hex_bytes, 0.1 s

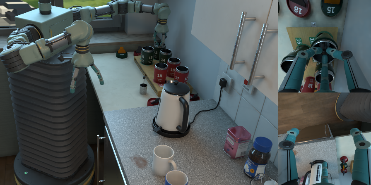R -203 703 1252, 0 100 0, 40 0 92, 142, tips 0 -82 147, 71 41 147, -71 41 147. L 198 833 2079, 0 100 3, 68 -2 73, 14, tips 0 14 147, 13 -8 147, -13 -7 146. Base. Camera 1827, 3 51 86, 100 -6 0

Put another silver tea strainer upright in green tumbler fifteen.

8008008008008008000008008008008008008008008008008018027EB800800800CF580081C7FF80E7FC7FF7E47F07FD800800800
